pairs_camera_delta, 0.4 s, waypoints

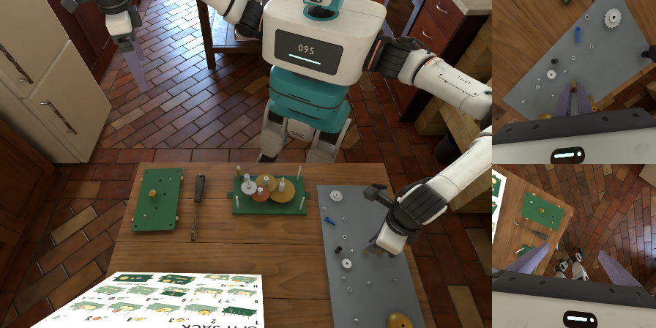R -288 -258 735, 3 56 83, -30 -79 54, 128. L 345 221 723, 3 56 83, 58 -68 44, 14. Base. Camera 812, -3 -56 -83

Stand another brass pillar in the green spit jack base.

R: position x=+0 y=+0 z=+0 | L: position x=-36 y=-30 z=-20 grip=-14
